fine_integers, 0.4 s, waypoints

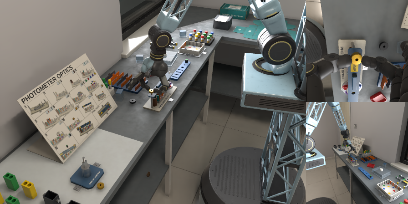R 577 142 110, 15 0 -99, 97 -18 15, 17, tips 0 -22 158, 30 96 176, 0 19 160, -30 95 176. Base. Camera 255 1297 888, 22 -79 -58, -97 -25 -1
57708,14180,11040,23333,19462,1680,1714,0,-2190,15798,3034,9647,17601,0,1854,16048,-3034,9493,17599,0,0,0

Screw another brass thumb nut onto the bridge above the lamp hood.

57716,14190,10090,23336,19458,1684,226,0,-1618,15560,3034,9609,17619,0,758,15452,-3034,9479,17603,-8,0,1
